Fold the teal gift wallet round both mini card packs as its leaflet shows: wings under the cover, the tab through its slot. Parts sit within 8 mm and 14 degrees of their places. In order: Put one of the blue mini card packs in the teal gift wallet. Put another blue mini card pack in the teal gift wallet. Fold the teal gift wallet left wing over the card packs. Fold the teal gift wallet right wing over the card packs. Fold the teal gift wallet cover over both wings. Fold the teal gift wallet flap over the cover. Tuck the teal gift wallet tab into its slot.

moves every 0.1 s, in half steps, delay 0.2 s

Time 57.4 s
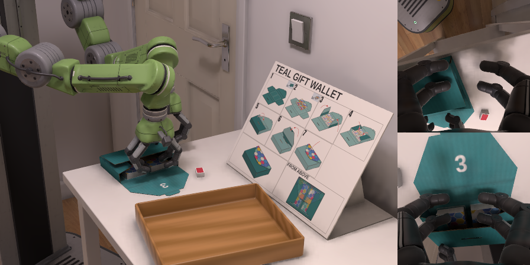C524 R475677600494599511409499458037t518474630i518527630m482527631r482472631e405613617 L480676637500600500597500524043t518530631i518470631m482472630r482530631e432634694

R505492480497536503500 L498508501m500498501
R506494477497536503500t500498500i500499500m500499500r500501500 L498510501
R508498477497538503500t500501499i500494498m500494498r500506498 L498512501m500497502
R508500477496538501500t500500501i500500501m500500501r500501500 L498512501
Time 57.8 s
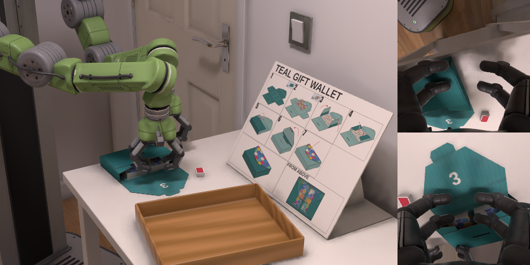C524 R477674595495599510401497484030t518476630i518523630m482523630r482477631e407612614 L480677637500600500597500524043t518530631i518471630m482472629r482530631e432634695

R506502477496538501500t500502500i500497499m500497499r500503499 L501512502m500496503
R506502477498536501500t500501501i500502501m500503501r500497501 Li500498503m500495504
R506506477499536502500 Lm500495504
R506506477497538503500m500502501 Lm500494505
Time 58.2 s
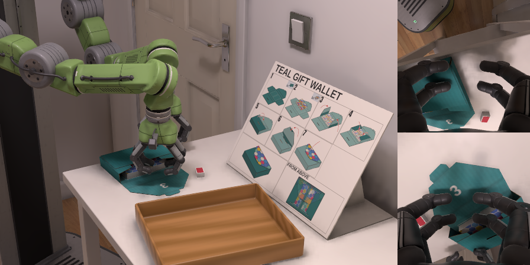C524 R478675590497600509401496511028t518477630i518521630m482520630r482480630e409612612 L480678637499600499597501524043t518530631i518471629m482472628r482530631e432634695

R506508477497538503500
R504508478496536501500i500501500 Li500498504m500494505
R504510478496536501500 Lm500494505
R504510478497536503500 Lm500493506
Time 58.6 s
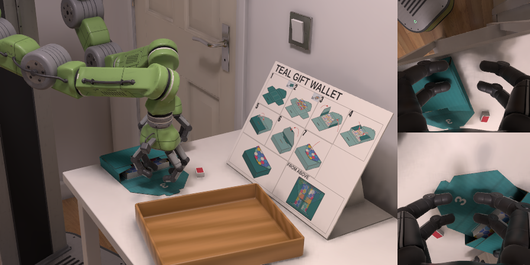C524 R480676585497600508407494537029t518477631i518522630m482522631r482478631e410612610 L480678637499600499597501524043t518530631i518470629m482472629r482530631e432634695

R504510478497538503500
R504508478496538501500
R507508479496538501500 Lm500492505
R505510480497536503500
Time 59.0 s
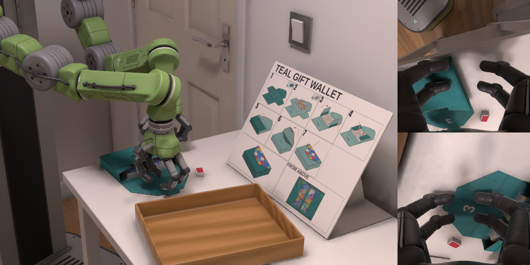C524 R481678581497600507421494561029t518477631i518523631m482522631r482478631e412612608 L480677637499600499597501524043t518530631i518470630m482471630r482530631e432634694

R503508482497536503500 Li500498504
R502506487498534501500
R502502493498522501500 Lm500491506
Lm500491505
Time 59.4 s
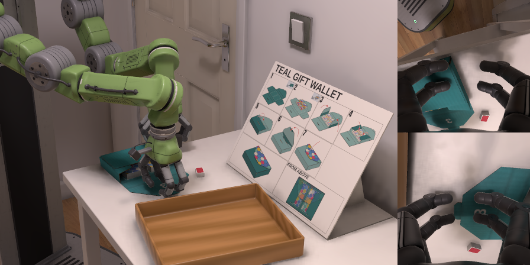C524 R482680577497600505439494579029t518477631i518523631m482522631r482478631e414612606 L480677637499600499597501524043t518530631i518470630m482471630r482530631e432634694

Li500498503
hold
R500500500
R498510501500502500500 Lm500490505
R498522501
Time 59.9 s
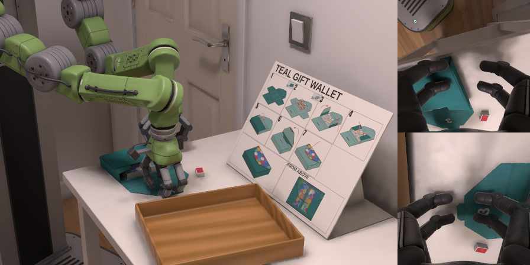C524 R482680576497600505445494583029t518477631i518523631m482522631r482478631e414612605 L480677637499600499597501524044t518530631i518470631m482471630r482530631e432634694

R496522501
R497516503
R494508508 Lm500490505
R493504510
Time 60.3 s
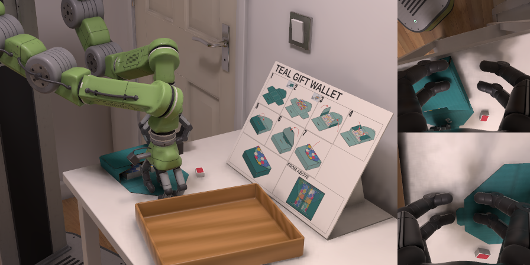C524 R482684576497600505446494584029t518477631i518523631m482522631r482478631e414613605 L480677637499600499597501524044t518530631i518470631m482471630r482530631e432634694

R491502513 Lm500489505
R491502513
R491502511
R492502509502500499500r500505499
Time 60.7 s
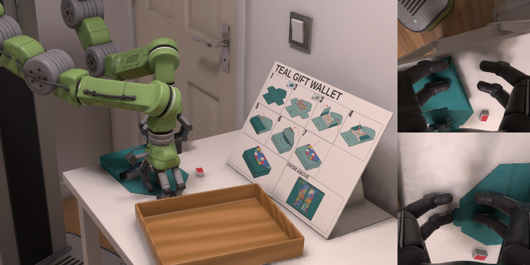C524 R481684578497600505446495584029t518477631i518523631m482522631r482474631e413615607 L480677637499600499597501524044t518530631i518470631m482471630r482530631e432634694

R493502506503500497500r500507499
R495502506505500496500r500509498 Li500499502m500489505
R495502506505500496500r500511497
R497502505505500496500r500512497
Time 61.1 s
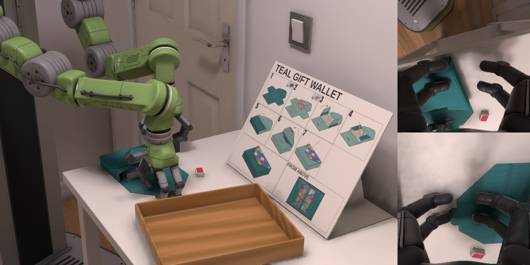C524 R480684579499600505446495584029t518477631i518523631m482522631r482471632e411616607 L480677637499600499597501524044t518530631i518470631m482470630r482530631e432634694

R497502505503498497500r500513496
R497502505503498497500r500514495 Lm500488505
R496502507503500497500r500515495
R496502507503500497500r500515494
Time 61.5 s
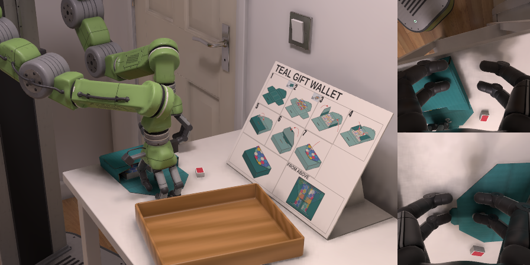C524 R480684579502600508446495584029t518477631i518523631m482522631r482472633e409617607 L480677637499600499597501524044t518530631i518470631m482470630r482530631e432634694

R496500507503498497500r500516494
R496500507503498495500r500517493
R498500509503498495500t500501499i500497499m500497499r500509496 Li500500502
R496502509503498497500t500503498i500494498m500494497r500510495
